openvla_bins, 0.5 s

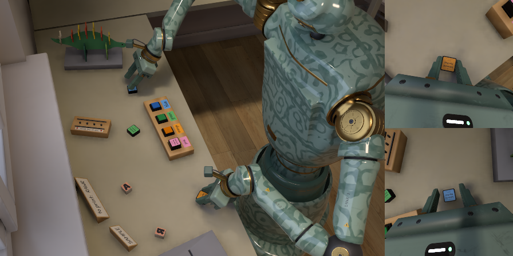R -227 -171 1567, -61 63 49, -29 -75 60, 48. L 33 205 1309, -57 33 75, 44 -66 61, 33. Base. Camera 1147, 6 -64 -76

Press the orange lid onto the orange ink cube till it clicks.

128 128 128 128 128 128 112 127 112 114 129 123 121 0 128 128 128
